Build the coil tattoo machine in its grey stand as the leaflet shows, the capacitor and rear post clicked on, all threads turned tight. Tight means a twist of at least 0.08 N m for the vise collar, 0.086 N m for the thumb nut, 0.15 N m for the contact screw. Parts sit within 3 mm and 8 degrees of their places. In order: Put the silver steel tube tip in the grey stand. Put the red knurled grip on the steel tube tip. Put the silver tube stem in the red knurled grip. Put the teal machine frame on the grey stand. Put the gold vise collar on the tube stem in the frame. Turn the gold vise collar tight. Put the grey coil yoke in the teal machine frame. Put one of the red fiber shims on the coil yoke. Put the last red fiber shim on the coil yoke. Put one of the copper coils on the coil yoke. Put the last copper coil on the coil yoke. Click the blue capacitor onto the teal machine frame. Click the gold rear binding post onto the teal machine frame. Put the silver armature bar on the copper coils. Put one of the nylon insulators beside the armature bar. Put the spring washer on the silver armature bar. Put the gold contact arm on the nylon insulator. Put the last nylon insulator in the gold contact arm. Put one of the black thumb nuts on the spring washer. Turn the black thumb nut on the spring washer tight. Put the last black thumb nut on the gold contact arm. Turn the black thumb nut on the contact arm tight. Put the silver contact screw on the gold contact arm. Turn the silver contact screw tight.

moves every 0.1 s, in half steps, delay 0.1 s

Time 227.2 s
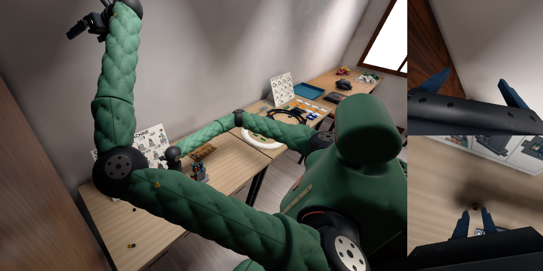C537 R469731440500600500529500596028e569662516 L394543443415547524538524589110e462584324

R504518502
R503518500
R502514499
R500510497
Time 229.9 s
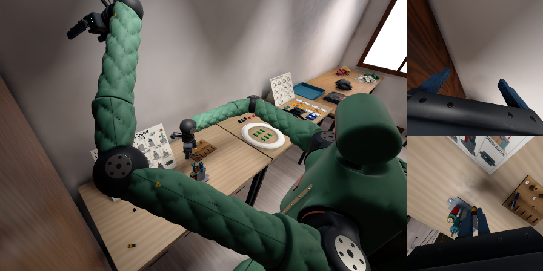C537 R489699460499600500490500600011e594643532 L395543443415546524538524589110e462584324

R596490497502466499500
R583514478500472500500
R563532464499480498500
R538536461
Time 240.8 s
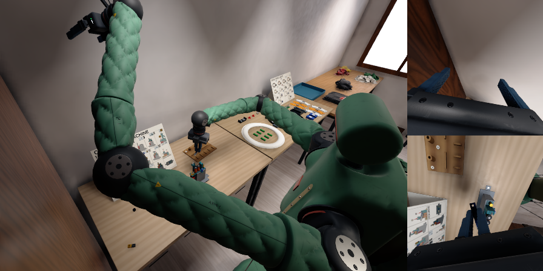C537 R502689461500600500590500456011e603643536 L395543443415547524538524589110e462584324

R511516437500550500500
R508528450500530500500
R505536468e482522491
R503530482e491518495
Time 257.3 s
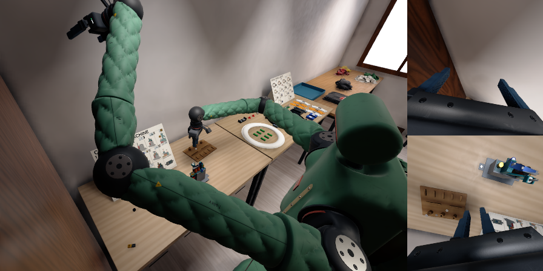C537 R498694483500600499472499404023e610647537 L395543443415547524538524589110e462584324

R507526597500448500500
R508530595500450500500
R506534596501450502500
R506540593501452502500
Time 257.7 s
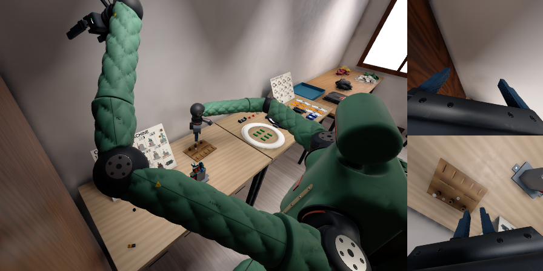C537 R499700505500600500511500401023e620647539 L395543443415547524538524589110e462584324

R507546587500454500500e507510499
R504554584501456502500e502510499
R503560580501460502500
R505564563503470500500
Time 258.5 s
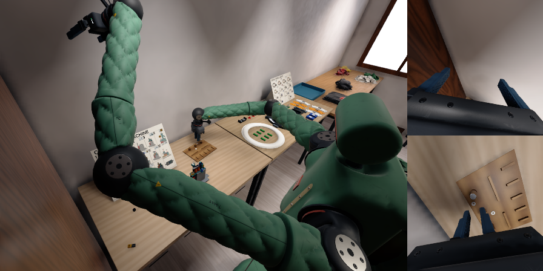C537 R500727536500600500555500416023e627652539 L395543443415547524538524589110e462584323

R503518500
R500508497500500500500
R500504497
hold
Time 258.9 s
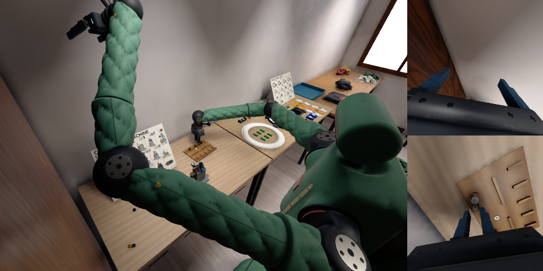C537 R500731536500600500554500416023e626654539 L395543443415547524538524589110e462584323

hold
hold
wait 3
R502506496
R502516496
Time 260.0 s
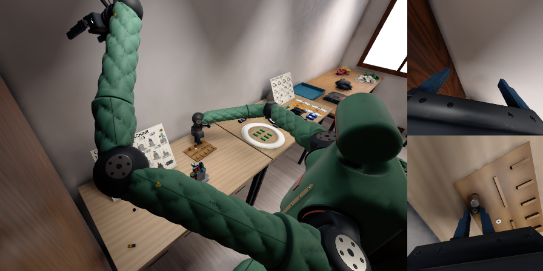C537 R500736536500600500554500416023e626656538 L394543443415547524538524589110e462584323

hold
R503498497
R503496497500500500486
R500496497
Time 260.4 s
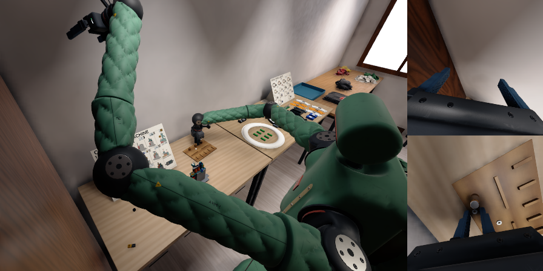C537 R500736536500600500554500416023e626657538 L395543443415547524538524589110e462584323

hold
hold
hold
hold
R502488499
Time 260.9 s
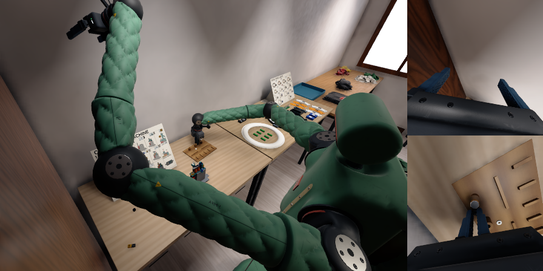C537 R500736536500600500554500416010e626657538 L395543443415547524538524589110e462584323

R502478499
R502462496
R502450493
R501438486500502500500
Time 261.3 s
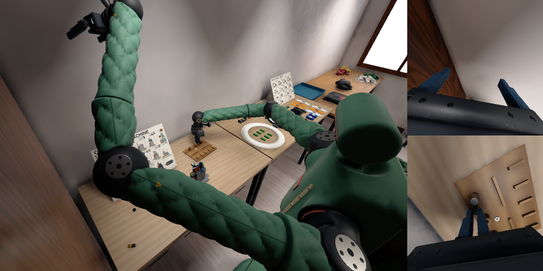C537 R500731536500600500554500416010e626655539 L395543443415547524538524589110e462584323

R503432472500508500500e486482501
R505424452500522500500e486482501
R505422437500534500500e483482501
R506430422500542500500e482490500
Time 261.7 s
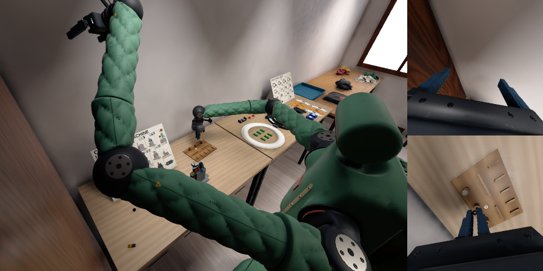C537 R501716529500600500544500410010e628650540 L395543443415547524538524589110e462584323

R507438417500546500500
R507448411499548498500
R508454408499548498500
R508460408500550500500
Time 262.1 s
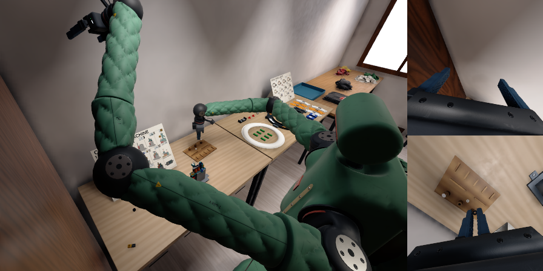C537 R503704510500600500511500401010e627647540 L395543443415547524538524589110e462584323

R508466408500550500500
R509470407499550498500
R508472406500550500500e455500493
R507476404500548500500
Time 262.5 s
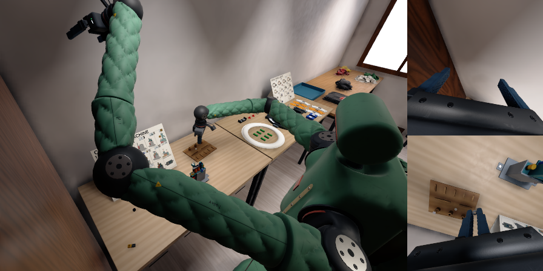C537 R504697491500600500473500404010e622648539 L395543443415547524538524589110e462584323

R509480400500548500500
R510486399499548498500
R510488399499546498500
R508494406500538500500
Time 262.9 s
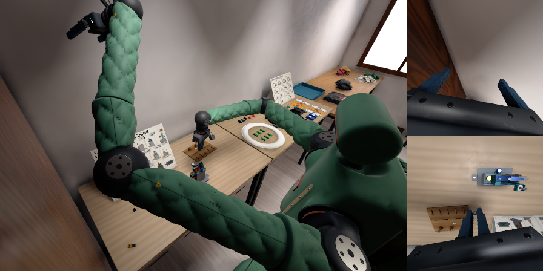C537 R506694469500600500440500420010e613648537 L395543443415547524538524589110e462584324

R507498414500530500500
R507504430500518500500
R505508449
R503510472
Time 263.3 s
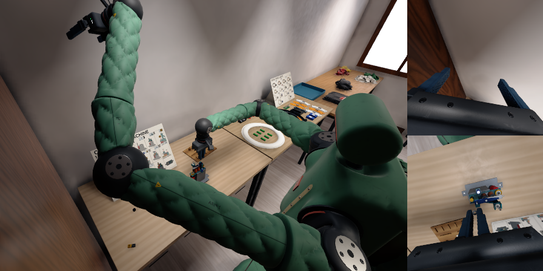C537 R507695453500600501426500433010e603652534 L394543443415547524538524589110e462584324

R502508490
R502504499
R500502497
hold
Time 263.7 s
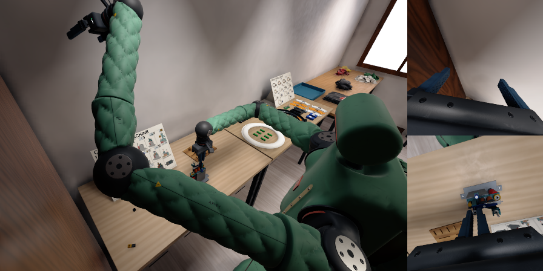C537 R507697451500600501426500432010e601653533 L395543443415547524538524589110e462584324

hold
hold
hold
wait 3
R503498497
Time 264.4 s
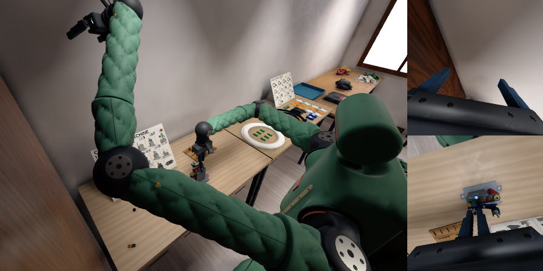C537 R507697451500600500426500432010e601653533 L395543443415547524538524589110e462584324

hold
hold
R500496497
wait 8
R502498496499500498500
hold
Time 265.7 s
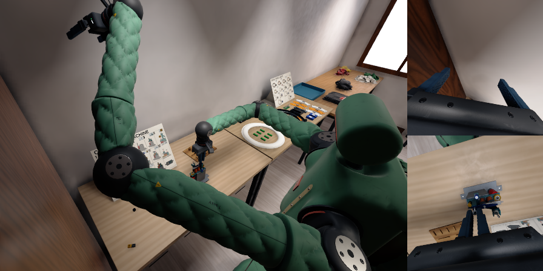C537 R508697451500600500426500432010e601653533 L395543443415547524538524589110e462584324

R502498496499500498500
R502500496
R502502496
R500502497
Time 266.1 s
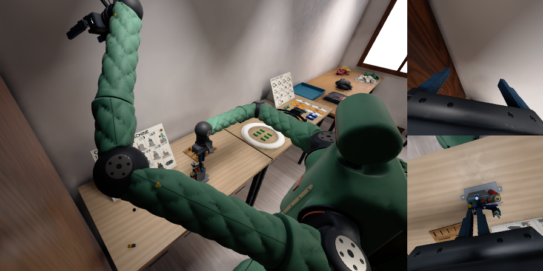C537 R508698451501600499426500432010e601654533 L395543443415547524538524589110e462584324

R500504497
R500508497
R502510496
R500496497
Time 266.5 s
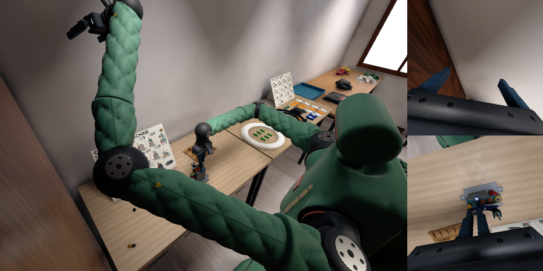C537 R508699451501600499426500432010e601655533 L395543443415547524538524589110e462584324

hold
hold
hold
hold
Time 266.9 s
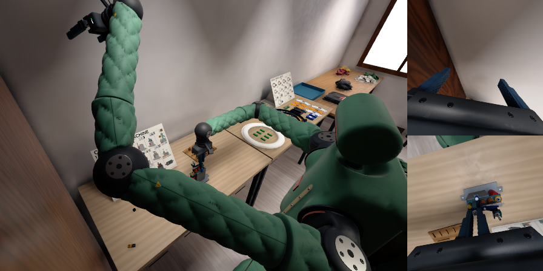C537 R508699451501600499426500432010e601655533 L395543443415547524538524589110e462584324

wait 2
R503500497
R503506497
R500508497
hold
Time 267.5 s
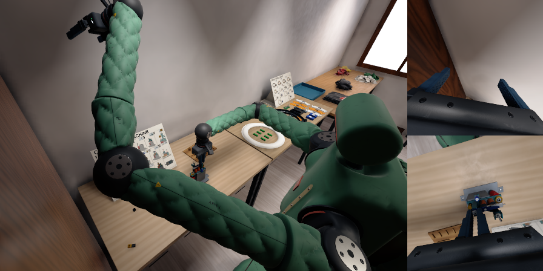C537 R508700451501600499426500432010e602655533 L395543443415547524538524589110e462584324

hold
R502496496500500500506
hold
hold
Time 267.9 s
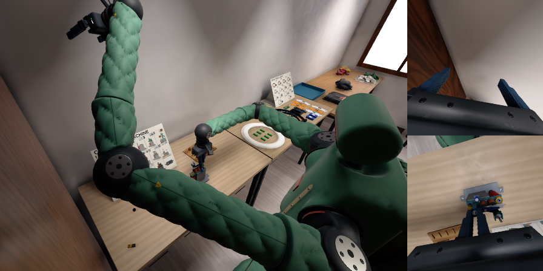C537 R508701451501600499426500432016e602655533 L395543443415547524538524589110e462584324

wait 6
R500494497
R500488497
R500478497
R498470494
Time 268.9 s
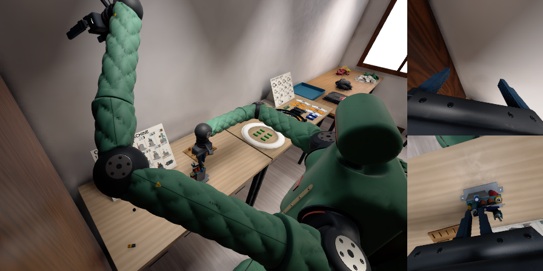C537 R508700451501600499426500432016e601655533 L395543443415547524538524589110e462584324

R485468476501492502500
R470470457501482502500
R460476445500462500500
R456484440500444500500
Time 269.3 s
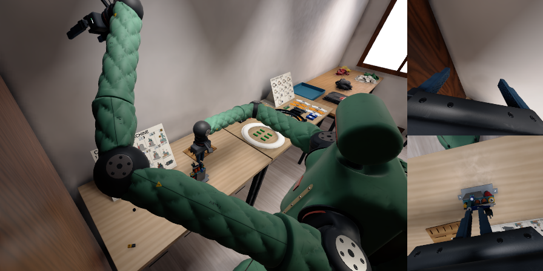C537 R504694446500600500431500428016e595653531 L395543443415546524538524589110e462584324

R456492440500434500500
R457494442498432501500
R462496444498434501500e437498467 L505496496
R462500444498434501500e437498464
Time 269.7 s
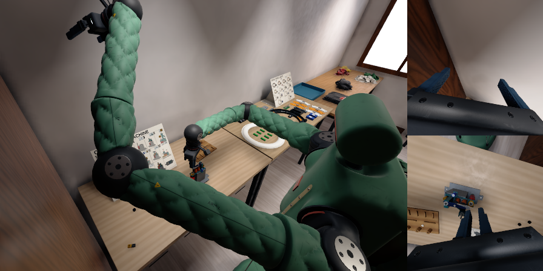C537 R494692434501600499471500404016e580653524 L394543443415547524538524589110e462584324

R461502446501434502500e438500463
R461502446501434502512e440502461
R461504446498434501500e444504460
R461504446498434501500e448504462
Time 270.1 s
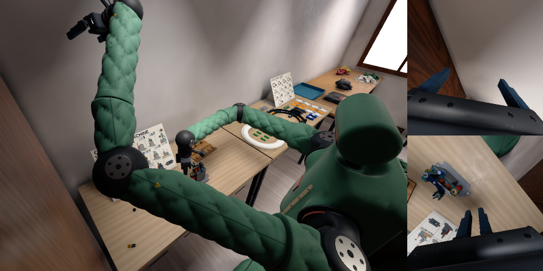C537 R485693422501600500522500403016e566651517 L395543443415547524538524589110e462584324

R463506448498434501500e445498458
R465506451500434500500e449498459
R465506451501432502500e452506457
R464506450500434503500e455506457
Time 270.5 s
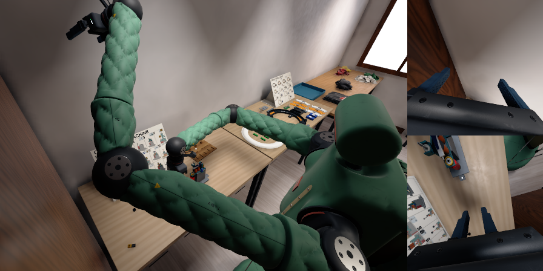C537 R477695411501600500567499426028e555650508 L394543442415547524538524590110e462584324

R465510448498432501500e453500456
R465510451498432501500e456502456
R464510452498432501500
R465512451500432500500
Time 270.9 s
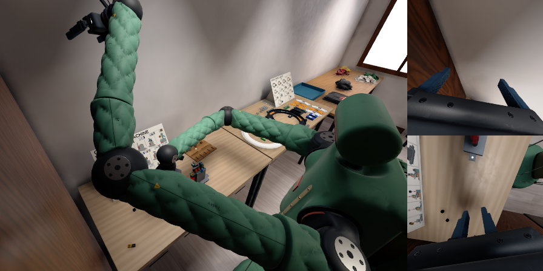C537 R468697400501600500595499469028e545649499 L394543442415547524538524590110e462584324

R465512451501432502500
R465512451500434503500
R465514451498432501500
R466516453500434500500
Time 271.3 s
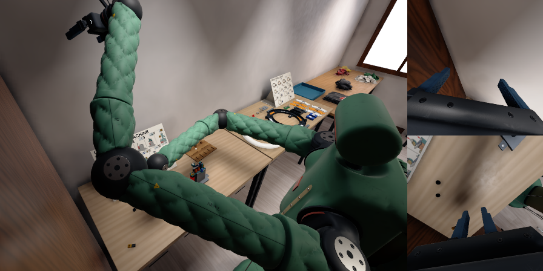C537 R460701389500600500598500520028e536649489 L394543442415547524538524590110e462584324

R465518451500432500500
R464518452498434501500
R462520451498432501500
R465522451500432503500
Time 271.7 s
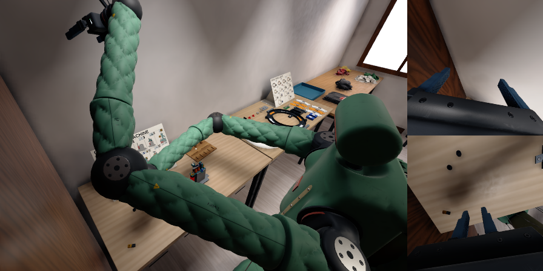C537 R452705378501600500575499566028e528648478 L394543442415547524538524590110e462584324

R464526450500432503500
R464528450500434500500
R464530450500436500500
R463536448498434501500
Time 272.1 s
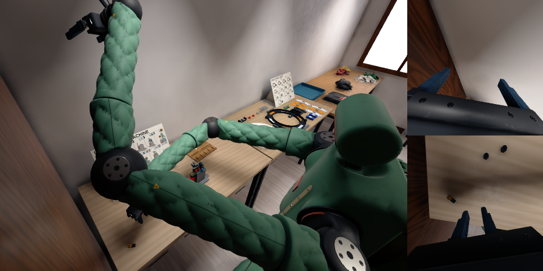C537 R443712367501600500534500594028e522649465 L394543442415547524538524590110e462584324

R462542451500438503500
R464550450500442503500
R469552456500464500500
R474552465500486500500
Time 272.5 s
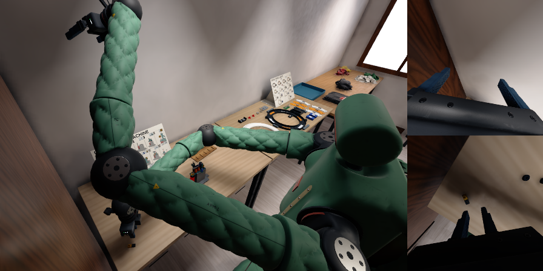C537 R434722356500600500487500599028e516652451 L394543442415547524538524590110e462583324

R484542477
R493530485
R498516494
R500506497
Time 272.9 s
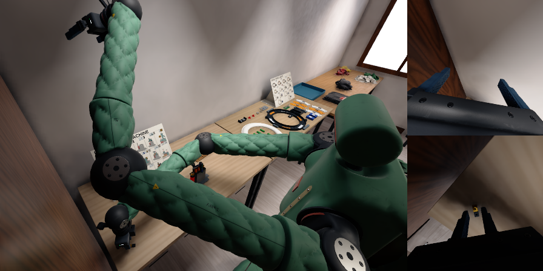C537 R429732350501600500481500598028e514657442 L394543442415547524538524590110e462583324

hold
R503498500
hold
hold
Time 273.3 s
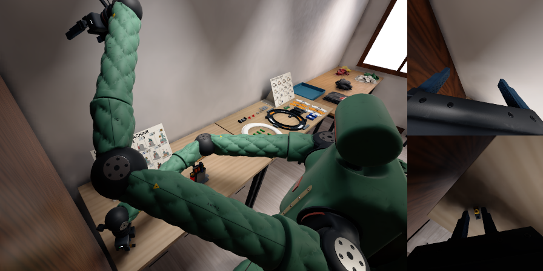C537 R429733349500600500481500598028e514657441 L394543442415547524538524590110e462583324

hold
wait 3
R504496502
R505496503
hold
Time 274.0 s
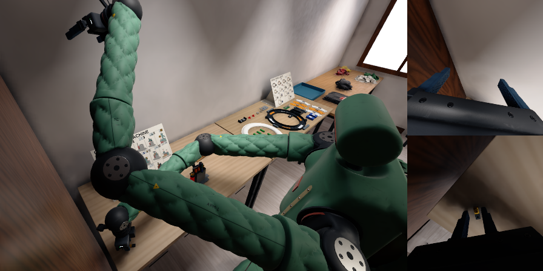C537 R429733350500600500481500598028e514657441 L394543442415547524538524590110e462583324

hold
hold
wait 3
R501506502
R503514503498502501500
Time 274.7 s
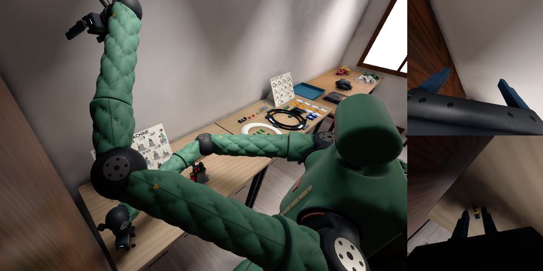C537 R429733350500600500481500598028e514657442 L394543442415547524538524590110e462583324

R504516502
R504514502
R504508499
R503502500
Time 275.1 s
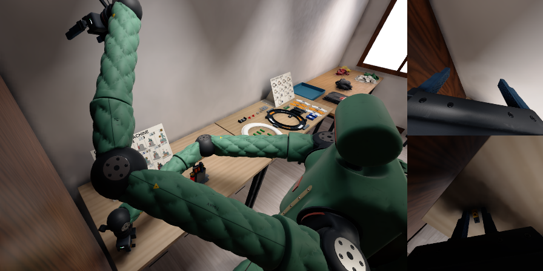C537 R429737350500600500482500598028e515660442 L394543442415547524538524590110e462583324

R503498500
hold
R503496500500500500479
hold
hold
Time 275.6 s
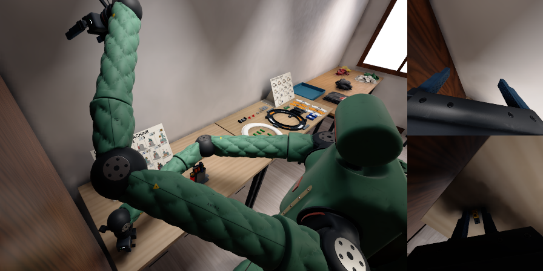C537 R429738350500600500482500598028e515660441 L394543442415547524538524590110e462583324

hold
hold
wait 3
R503486500
R504470502
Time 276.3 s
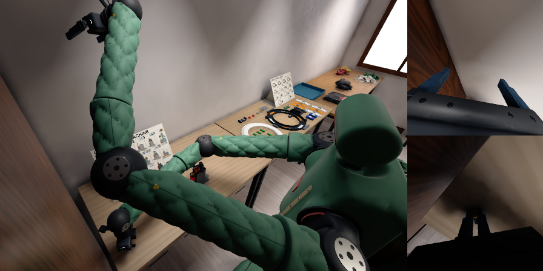C537 R429738350500600500482500598011e515660441 L394543442415547524538524590110e462583324

R512448511501504502500
R519432520500510500500e503486523
R527428532500532500500e508488535
R533432540500554500500e510482544
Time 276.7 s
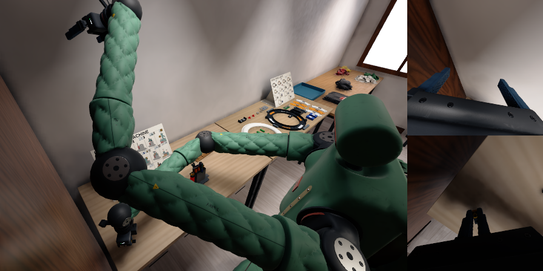C537 R431728352499600500485500599011e515656446 L394543442415547524538524590110e462583324

R534440542499564498500e514486545
R534446542499568498500e516492544
R535452546502570499500e520496546
R537460545502568499500
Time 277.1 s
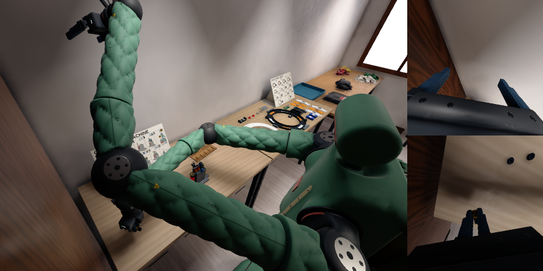C537 R438715361499600500531500595011e519651459 L394543442415547524538524590110e462584324

R537464545500568500500
R538466546500570500500
R538468546499570498500
R537470545499570498500
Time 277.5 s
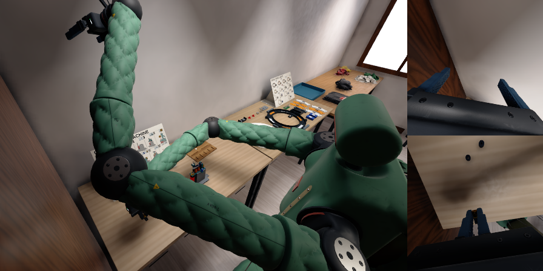C537 R445707371499600500575500566011e524649470 L394543442415547524538524590110e462584324

R537472545500570500500
R538474544500570500500
R538476544500570500500
R538478546500570500500
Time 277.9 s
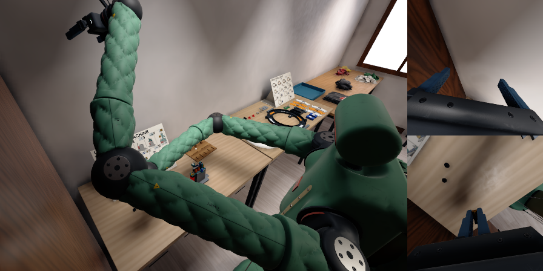C537 R453702381500600500598500519011e530649481 L394543442415547524538524590110e462584324

R537478545500568500500
R538480546500570500500
R538482546499570498500
R538482546499570498500e534518535
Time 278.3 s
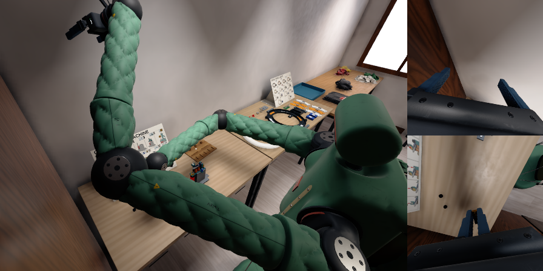C537 R461698391499600500594501466011e538650491 L394543442415547524538524590110e462584324

R537482545502570499500e534514535
R537484545502568499500e535514533
R538484546500568500500e539514535
R539484548500570500500
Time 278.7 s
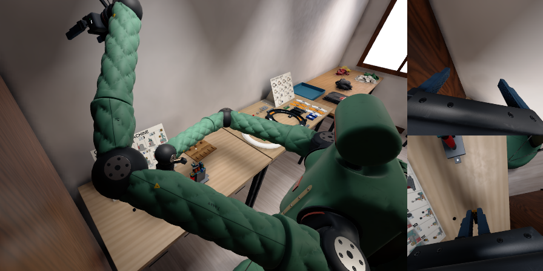C537 R468694402500600500564500423011e546652500 L394543442415547524538524589110e462584324

R541486550500570500500
R541486550500570500500
R541488550502570499500
R541488550502570499500
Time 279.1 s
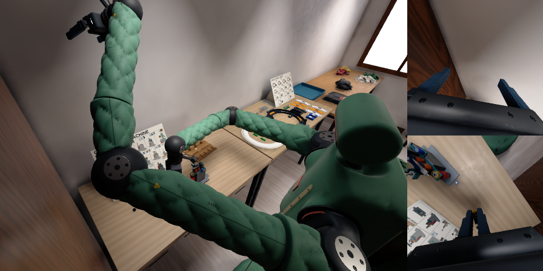C537 R477692412499600500516500401011e556653509 L394543442415547524538524589110e462584324

R542488551500568500500
R542492551500568500500
R544492554500568500500
R546492556500564500500
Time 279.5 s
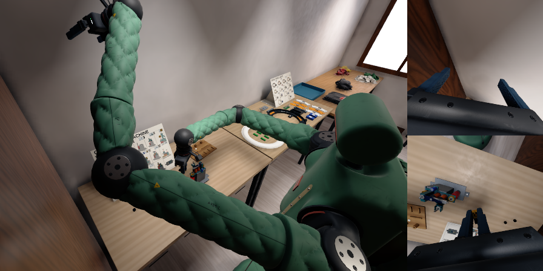C537 R486690424499600500463500407011e568654517 L394543442415547524538524589110e462584324

R546496556499554498500
R544500554500544497500
R538504546502524499500
R530508537
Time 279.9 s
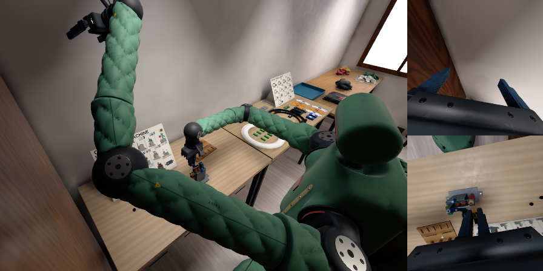C537 R495690437500600499428500430011e582656525 L395543443415546524538524589110e462584324

R518510519
R507508502
R500504497
R500502497
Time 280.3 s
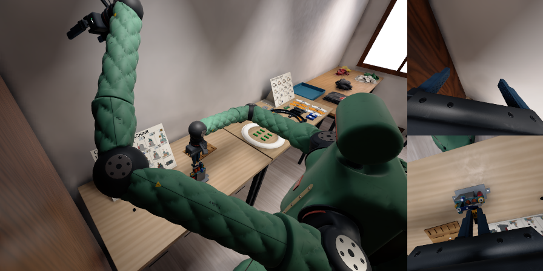C537 R500692442500600500426500432011e589656528 L395543443415546524538524589110e462584324

hold
hold
hold
hold
